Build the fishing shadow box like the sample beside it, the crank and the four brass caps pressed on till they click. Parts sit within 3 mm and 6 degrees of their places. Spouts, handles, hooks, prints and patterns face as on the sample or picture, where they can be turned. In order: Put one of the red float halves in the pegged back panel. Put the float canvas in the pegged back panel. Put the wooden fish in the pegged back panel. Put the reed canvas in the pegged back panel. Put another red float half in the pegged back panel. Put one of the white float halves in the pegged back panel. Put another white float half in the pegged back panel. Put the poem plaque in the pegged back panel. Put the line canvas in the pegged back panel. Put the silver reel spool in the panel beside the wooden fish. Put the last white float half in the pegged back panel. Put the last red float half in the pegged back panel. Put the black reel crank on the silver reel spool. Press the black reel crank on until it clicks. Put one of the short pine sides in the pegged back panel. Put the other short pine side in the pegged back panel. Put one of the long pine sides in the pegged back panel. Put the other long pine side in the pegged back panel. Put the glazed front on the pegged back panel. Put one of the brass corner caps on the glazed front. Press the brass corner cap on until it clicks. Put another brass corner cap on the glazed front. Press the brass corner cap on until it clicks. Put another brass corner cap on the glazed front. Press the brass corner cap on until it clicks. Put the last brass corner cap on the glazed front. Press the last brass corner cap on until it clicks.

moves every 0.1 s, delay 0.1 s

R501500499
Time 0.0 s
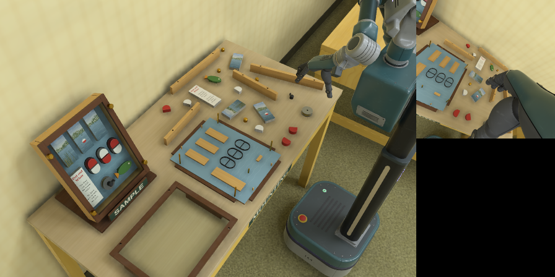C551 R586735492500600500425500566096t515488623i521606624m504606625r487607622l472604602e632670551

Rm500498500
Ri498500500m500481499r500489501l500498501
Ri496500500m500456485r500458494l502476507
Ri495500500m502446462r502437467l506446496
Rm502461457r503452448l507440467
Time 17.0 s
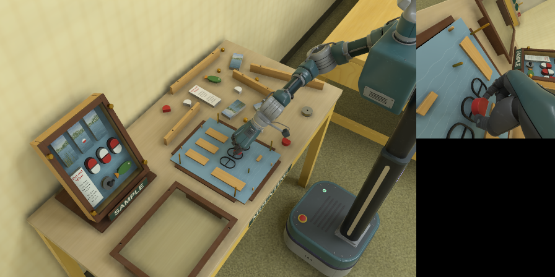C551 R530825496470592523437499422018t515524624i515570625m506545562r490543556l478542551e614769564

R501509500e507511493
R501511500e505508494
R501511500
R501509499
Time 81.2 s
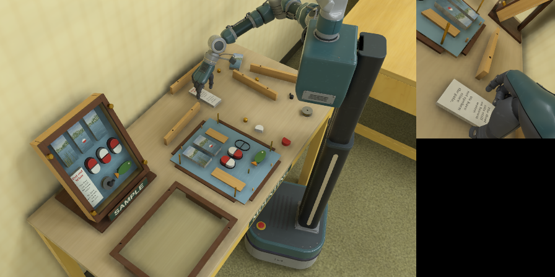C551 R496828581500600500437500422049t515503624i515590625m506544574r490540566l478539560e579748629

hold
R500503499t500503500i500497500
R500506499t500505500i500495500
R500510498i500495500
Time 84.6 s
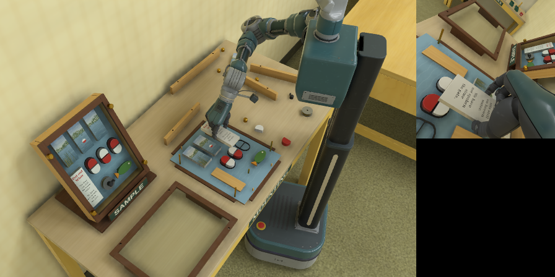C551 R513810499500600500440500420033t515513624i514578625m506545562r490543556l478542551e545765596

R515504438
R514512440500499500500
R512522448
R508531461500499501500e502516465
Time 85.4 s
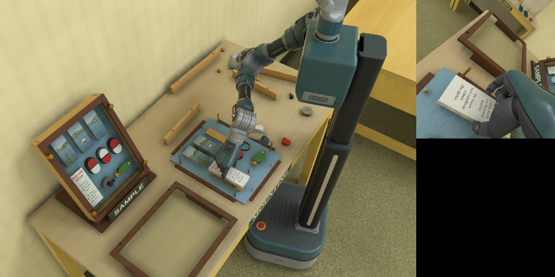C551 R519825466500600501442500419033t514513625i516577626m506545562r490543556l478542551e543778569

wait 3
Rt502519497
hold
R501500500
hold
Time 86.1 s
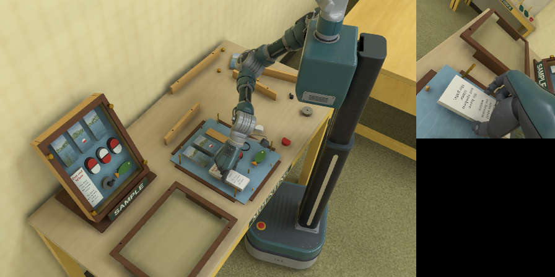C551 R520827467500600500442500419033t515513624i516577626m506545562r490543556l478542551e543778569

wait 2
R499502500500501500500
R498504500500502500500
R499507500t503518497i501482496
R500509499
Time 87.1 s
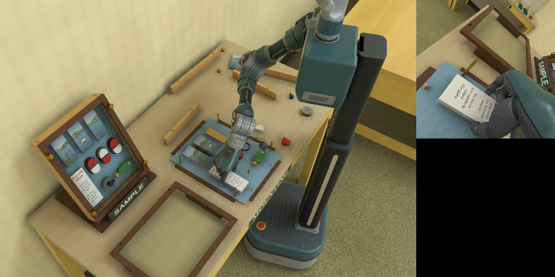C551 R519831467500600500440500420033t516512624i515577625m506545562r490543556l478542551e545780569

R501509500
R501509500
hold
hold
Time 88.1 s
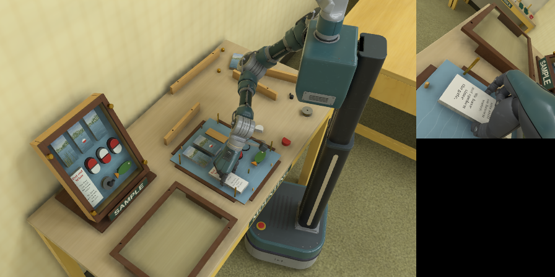C551 R519832467500600500440500420037t516510624i515579625m506545562r490543556l478542551e545781568

R501486500t500495500i500507500m500499502r500499501l500499501
R501475504500499500500t500495500i500509500m500499506r500497503
R502469517499495500500t500497500i500506500r500498506l501498505e489482522
R503470534499491500500m500500506l501499504
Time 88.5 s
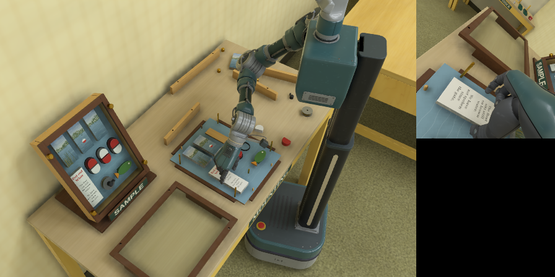C551 R519824469500600499442499418045t515505624i515587625m506544568r490540559l478540553e543777572

R505478551500487499500m500500506
R506487560500484498500r500500502l500500503
R507495564500482498500m500500503r500500502l500500503
R506499564500481498500r500500502l500500502
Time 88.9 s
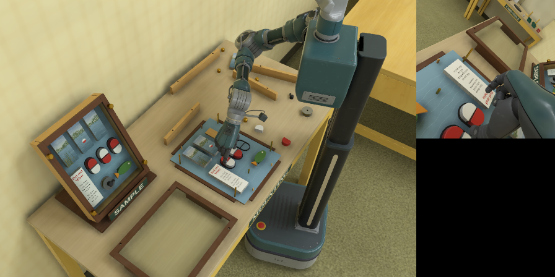C551 R521818491501600499460500408045t515505624i515587625m506544574r490540563l478539558e544765595

R506501564500480498500i500501500r500500502l501500502
R506501564500479497500r500500502
R506500564500477497500
R506500564500477497500
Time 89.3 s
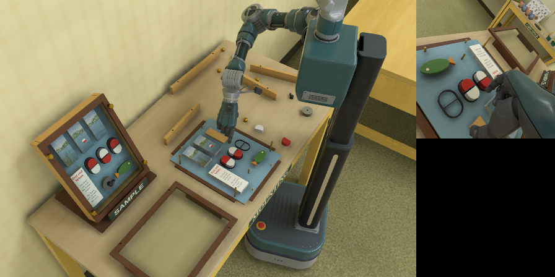C551 R524818517504600499487500401046t515505624i515588625m506544574r490540566l479539559e552749615

R505500564500476497500
R506501564501476497500
R506500563501475497500
R506500564501475497500e519489514
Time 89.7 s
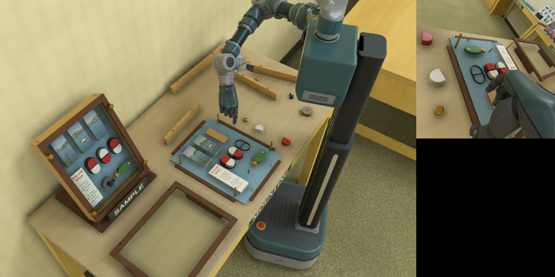C551 R526818543507600501520500402046t515505624i515588625m506544574r490540566l479539559e562742624

R505500564501475497500e515489511
R506501564502475498500e512489509
R506501564502475498500e510491507
R506500564502475497500e508491506
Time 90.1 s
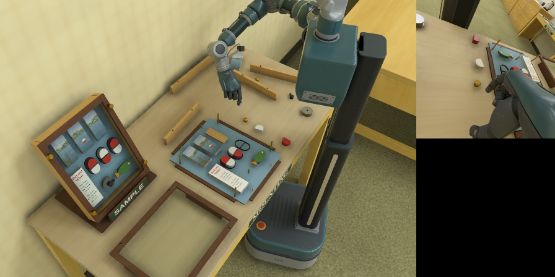C551 R529818569508600505551500414046t515505624i515588625m506544574r490540566l479539559e568738629

R506500564502476497500e507492505
R507500564503476498500e505492504
R506500565503477498500e506492504
R507500565503478498500e507493504
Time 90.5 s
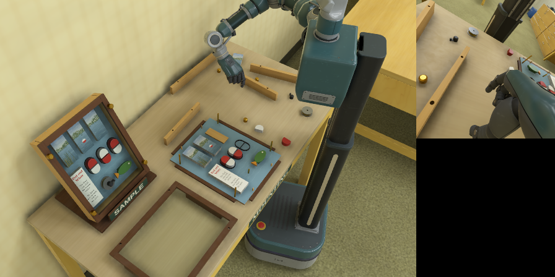C551 R531818594508599509576500435046t515505624i515588625m506544574r490540566l479539559e572734631

R506500565503479499500e507494504
R507500565503480499500e508494504
R507502565503481499500e506496503
R506504563503482499500e505496502
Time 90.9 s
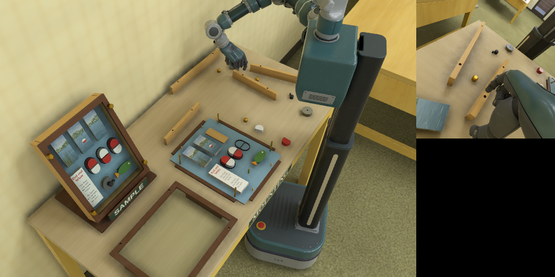C551 R534818620506599513591500458046t515505624i515588625m506544574r490540566l479539559e575732632

R506510557503484499500
R505515549503487499500
R504522533502492499500
R502523518502495500500
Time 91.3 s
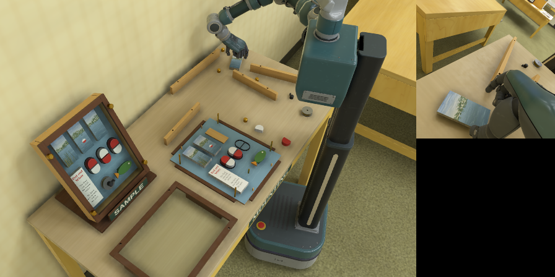C551 R536823640504599516597500474046t515505624i515588625m506544574r490540566l479539559e575733632

R502516506
R501506501501499500500
hold
hold
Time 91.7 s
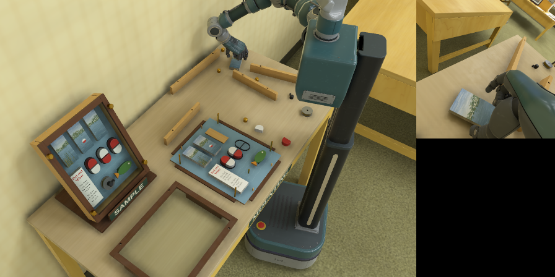C551 R536828642504598517597500476046t515505624i515588625m506544574r490540566l479539559e574735631

R500502498t499504500i500496500
R500506497t499506500i500494500
R500509497i500494500
R500510498t500505500i500494500
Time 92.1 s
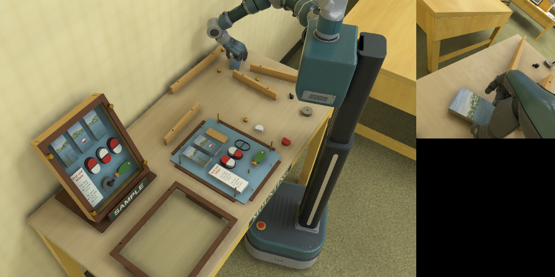C551 R536830641504598517597500476038t515510624i515583625m506544574r490540566l479539559e573736631

R501509498t500504500i500495500
R501506498t500504500i500495500
R501503499t500504500i500495500
R500501499i500495500
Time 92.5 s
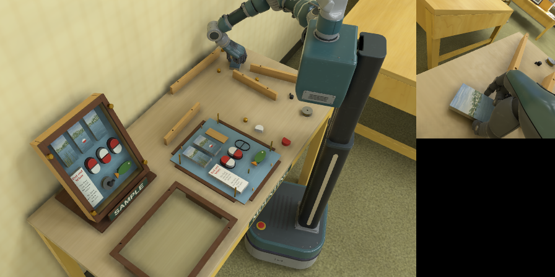C551 R536833641504598517597500476031t514514624i515577625m506544574r490540566l479539559e572738630

Ri501498500
R501500499t501509499i501492499m500500498r500500498l500500498
Rt502516498i502485498m500500497r500500497
Rt501517498i501484497m500500497r500500497l501500497
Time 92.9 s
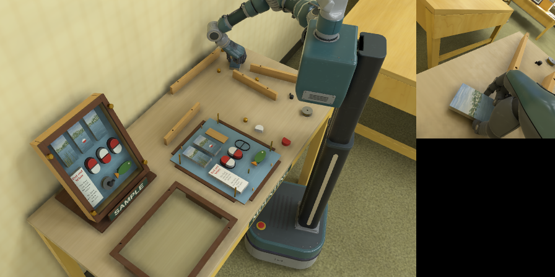C551 R536833641504598517597500476029t515515624i515575625m506544572r490540564l479539558e572738630

Rt501518497i501483496m500500497r500500497
R501493499m500500497r500500497l501501498
R501482499t502519497i502483497m500500497r500500497l500500498
R500469499m500500497r500500497l500500498
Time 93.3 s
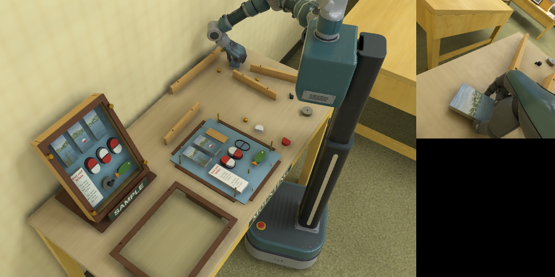C551 R536831641504598517597500476029t515516624i514575625m506544568r490540561l479540555e573737631

R501460499e510479508
R501460499t501518497m500500497r500501497l500501498
R501466499
R500477498m500500497l500501498
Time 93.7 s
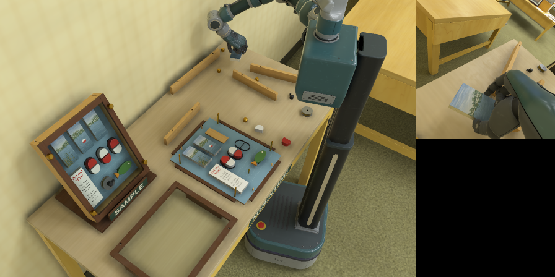C551 R536816641504598517597500476029t515516624i515575625m506544565r490541557l478541553e578729634

hold
Rm500501498r500502499l500501499
R501499499
hold
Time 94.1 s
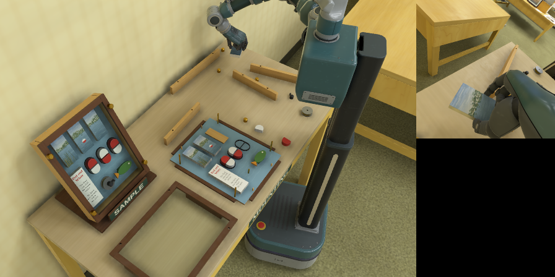C551 R536813641504598517597500476029t515516624i515575625m506545562r490542556l478542551e578728634

hold
B496504500
B488511500
B478520500
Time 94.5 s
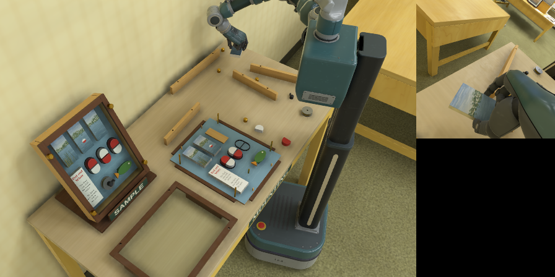C551 R536814640505599517597500476029t515516624i515575625m506545562r490542556l478542551e580728632

B469528500
B462535500
B456540501
B452544501
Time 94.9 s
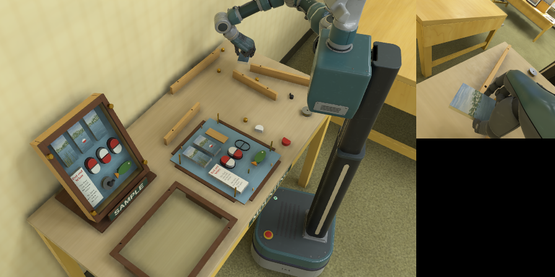C551 R547813623504598517597500476029t515516624i515575625m506545562r490542556l478542551e590728616

B448547501
B447549500
R501500499 B447548500
B450546500
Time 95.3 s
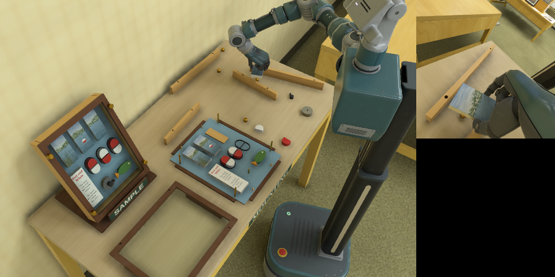C551 R562813599504598517597500476029t515516624i515575625m506545562r490543556l478542551e605728592

B453542501
B458538501
B465532501
B473526500
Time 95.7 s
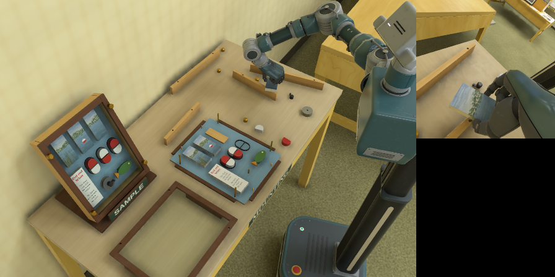C551 R575813579504598517597500476029t515516624i515575625m506545562r490543556l478542551e617728572

B481518500
B490509500
hold
hold
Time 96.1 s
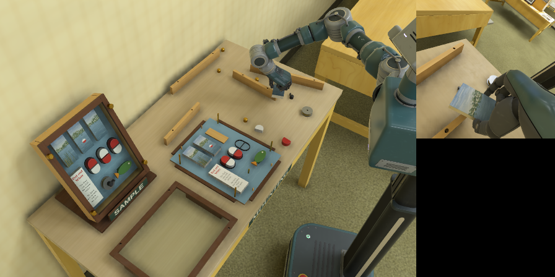C551 R578813573504598517597500476029t515516624i515575625m506545562r490543556l478542551e621729566

hold
hold
hold
hold
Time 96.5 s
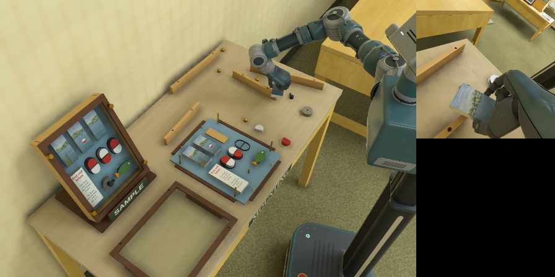C551 R578813574504598517597500476029t515516624i515575625m506545562r490543556l478542551e621728566

hold
hold
hold
hold
R499491497
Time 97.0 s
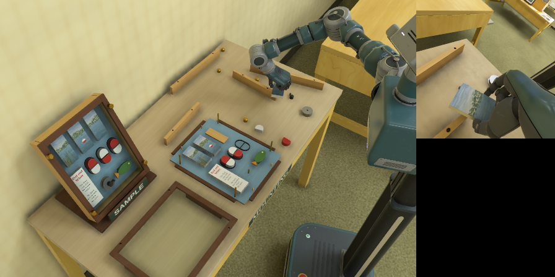C551 R578813573504598517597500476029t515516624i515575625m506545562r490543556l478542551e621728566

R496484495500502500500
R490483491500509500500
R485489487500518500500
R481494484500526500500
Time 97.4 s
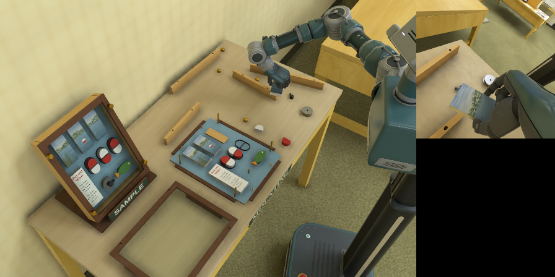C551 R574808571506598516594500465029t515516624i515575625m506545562r490543556l478542551e619728566

R480496484500530500500
R480497484500532500500
R482498485500532500500e488505495
R483498485500532500500e491503496
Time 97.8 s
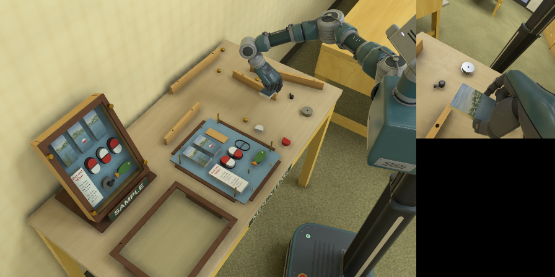C551 R566807565513598512571499429029t515516624i515575625m506545562r490543556l478542551e613730563

R483498486500532501500e495503498
R484499486500532501500
R485500487500532501500t500518497
R486499488500532500500
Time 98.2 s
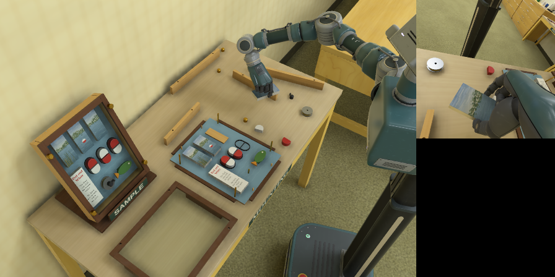C551 R559807559517598506533500406029t515516624i515575625m506545562r490543556l478542551e613731563

R486499488500533500500
R486499488500533500500
R487499488500532501500e515498505
R486499488500532501500e517496505
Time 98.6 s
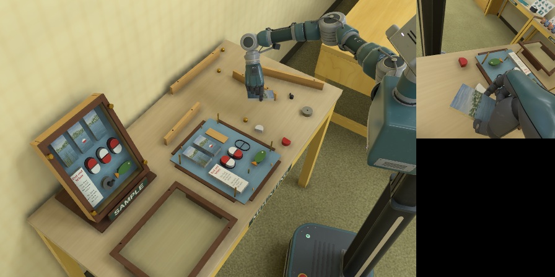C551 R553807555518598498488500401029t514516624i515576625m506545562r490543556l478542551e618732565

R487499489500532501500e517495506
R488500489500532500500e518498506
R488499489500532500500
R488499488500533501500
